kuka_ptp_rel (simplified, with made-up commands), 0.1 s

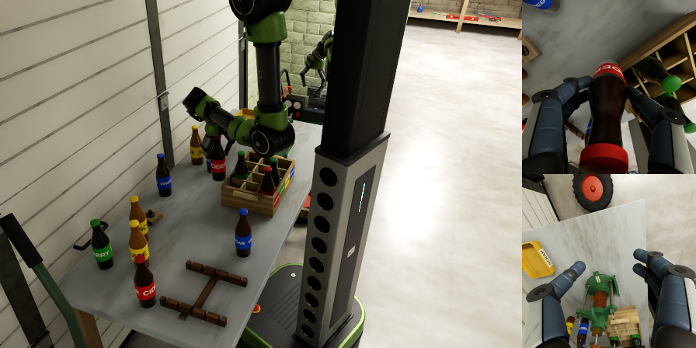R joints 52 15 82 36 -80 113, 446 -580 243, 0 0 -100, -97 -24 0, 68, tips 0 -43 145, 12 42 147, -12 42 147. L joints -3 -15 110 39 -104 80, 344 142 216, 0 1 -100, -33 -94 -1, 46, tips 0 31 145, 12 -31 147, -12 -32 146. Torso joints 837. Base. Camera -654 1040 1040, 54 -62 -56, -74 -67 2

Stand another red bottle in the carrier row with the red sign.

R: GRIP(68.0)
L: PTP_REL {A1 -1.66, A2 -1.05, A3 0.52, A4 0.02, A5 1.10, A6 0.18}
L: GRIP(30.7)
